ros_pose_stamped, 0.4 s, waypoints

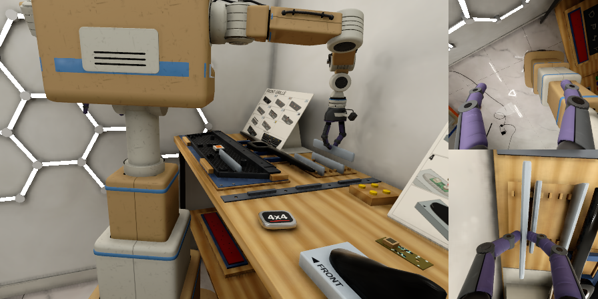R 220 -655 84, 2 -4 -100, -40 92 -5, 6, tips 0 -11 145, 0 11 146. L 255 256 171, 0 0 -100, 0 -100 0, 126, tips 0 75 146, 0 -74 147. Base. Camera -764 -296 328, 96 5 -27, 6 -100 3
right_pose: {position: {x: 0.2196, y: -0.6547, z: 0.0845}, orientation: {x: -0.204, y: 0.979, z: -0.023, w: 0.006}}
right_gripper: {position: 0.0057}
right_thumb: {thumb_x: 0.0000, thumb_y: -0.0109, thumb_z: 0.1452}
right_index: {index_x: 0.0000, index_y: 0.0114, index_z: 0.1459}
left_pose: {position: {x: 0.2547, y: 0.2558, z: 0.1713}, orientation: {x: -1.000, y: 0.000, z: 0.001, w: 0.001}}
left_gripper: {position: 0.1261}
left_thumb: {thumb_x: 0.0000, thumb_y: 0.0746, thumb_z: 0.1460}
left_index: {index_x: 0.0000, index_y: -0.0741, index_z: 0.1465}
base: {forward: 0.0000, left: 0.0000, turn_left: 0.000}

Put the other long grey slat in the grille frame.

right_pose: {position: {x: 0.2355, y: -0.5055, z: 0.0908}, orientation: {x: -0.255, y: 0.967, z: -0.002, w: -0.002}}
right_gripper: {position: 0.0000}
right_thumb: {thumb_x: 0.0000, thumb_y: 0.0087, thumb_z: 0.1350}
right_index: {index_x: 0.0000, index_y: -0.0174, index_z: 0.1292}
left_pose: {position: {x: 0.2549, y: 0.2557, z: 0.1713}, orientation: {x: -1.000, y: 0.000, z: 0.001, w: 0.001}}
base: {forward: 0.0001, left: 0.0000, turn_left: 0.000}
